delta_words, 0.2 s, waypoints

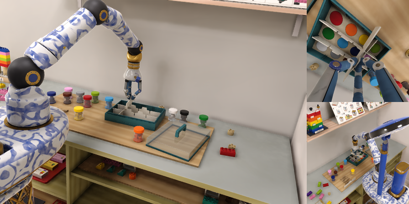R -67 498 1325, -1 100 -5, -98 -1 18, 0, tips 0 -9 146, 6 4 146, -5 4 146. Base. Camera 625, 3 36 93, 100 -10 0

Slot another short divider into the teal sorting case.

R right 30 down 9 away 4 cw 6 open 16t500520488i478487482m522486482 B500500500
